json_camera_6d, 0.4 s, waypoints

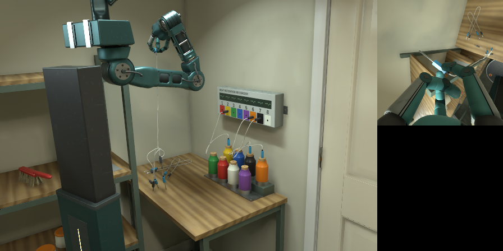R -155 -365 1505, -34 51 79, 7 85 -52, 19, tips 0 29 106, 11 6 152, -10 6 152. Base. Camera 755, -5 -97 -25
{"arm": {"position": [-0.155, -0.365, 1.505], "rotation": [0.937, 0.120, 0.327, 0.073, 0.850, -0.522], "gripper": 0.019, "thumb": [0.000, 0.029, 0.106], "index": [0.011, 0.006, 0.152], "middle": [-0.010, 0.006, 0.152]}, "base": [0.000, 0.000, 0.000]}

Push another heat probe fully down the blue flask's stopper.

{"arm": {"position": [-0.030, -0.362, 1.465], "rotation": [0.980, 0.197, 0.012, -0.166, 0.854, -0.492], "gripper": 0.015, "thumb": [0.000, 0.029, 0.107], "index": [-0.008, -0.005, 0.141], "middle": [0.008, -0.005, 0.140]}, "base": [0.000, 0.000, 0.000]}
